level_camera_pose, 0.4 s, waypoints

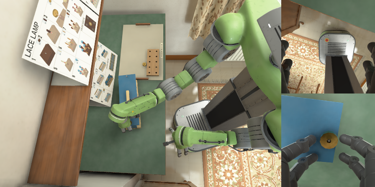R -171 1060 192, -1 100 0, 22 0 -98, 38, tips 18 -27 147, 18 27 147, -18 27 147, -18 -27 147. L 122 1035 84, -1 100 0, -27 0 96, 126, tips 18 74 147, 18 -74 147, -18 -74 147, -18 74 147. Base. Camera 1213, -8 94 33, 100 8 0
R457765298499600500522500402038t500500500i500500500m500500500r500500500 L530759271499600500473500596126t500500500i500500500m500500500r500500500 B500500500

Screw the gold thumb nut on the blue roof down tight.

R457765298500600500514500401027t500506500i500494500m500494500r500506500
